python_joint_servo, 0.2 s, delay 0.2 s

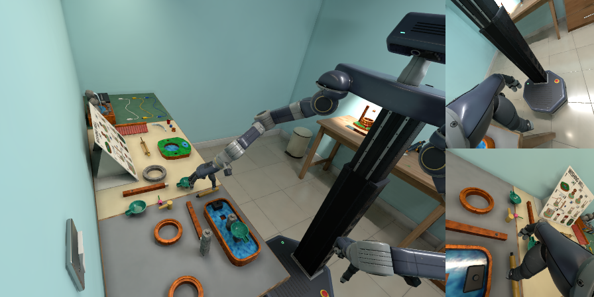R joints 63 51 -95 82 18 -60 63, 543 -328 97, 0 0 -100, 89 -46 0, 82, tips 15 -2 124, 24 95 125, 7 95 126, -10 40 66, -21 39 60. L joints 66 57 -101 97 91 -100 -111, 294 214 151, -2 0 -100, 85 52 -1, 80, tips 15 1 124, 24 -94 126, 7 -94 126, -10 -40 66, -21 -39 59. Torso joints 690. Base. Camera 904 294 789, -48 -69 -55, -86 49 14
right.servo_j([1.097, 0.884, -1.665, 1.429, 0.322, -1.049, 1.104])
right.gripper.move(0.082)
right.move_thumb(0.015, -0.002, 0.124)
right.move_index(0.024, 0.095, 0.125)
right.move_middle(0.007, 0.095, 0.126)
right.move_ring(-0.010, 0.040, 0.066)
right.move_little(-0.021, 0.039, 0.060)
left.servo_j([1.146, 1.000, -1.756, 1.697, 1.587, -1.742, -1.930])
left.gripper.move(0.080)
left.move_thumb(0.015, 0.001, 0.124)
left.move_index(0.024, -0.094, 0.126)
left.move_middle(0.007, -0.094, 0.126)
left.move_ring(-0.010, -0.040, 0.066)
left.move_little(-0.021, -0.039, 0.059)
torso.move(0.690)
base.move(0.000, 0.000, 0.000)

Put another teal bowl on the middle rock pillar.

right.servo_j([1.070, 0.915, -1.570, 1.195, 0.355, -0.991, 1.139])
right.move_thumb(0.015, -0.002, 0.125)
right.move_ring(-0.010, 0.041, 0.066)
left.move_index(0.024, -0.093, 0.126)
